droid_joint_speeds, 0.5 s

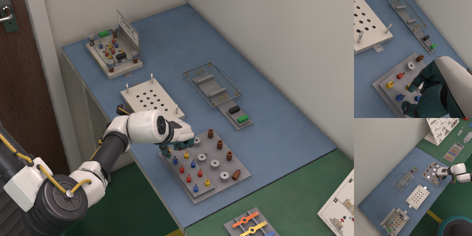R joints -24 58 108 32 -43 35, 376 -467 80, 0 0 -100, 99 -15 0, 10, tips 15 27 124, 16 60 125, 6 44 74, -10 40 66, -21 39 60. Torso joints 447. Base. Camera -352 -929 1145, 58 36 -74, 52 -85 -1

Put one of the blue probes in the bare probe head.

[0.01, -0.01, -0.01, 0.01, 0.00, -0.02, 1.00, -0.001, 0.001, 0.002, -0.003, 0.011, 0.005, 0.000, 0.000, 0.003, 0.000, 0.000, 0.000, 0.000, -0.001, 0.001, 0.000, 0.000, 0.000, 0.000]
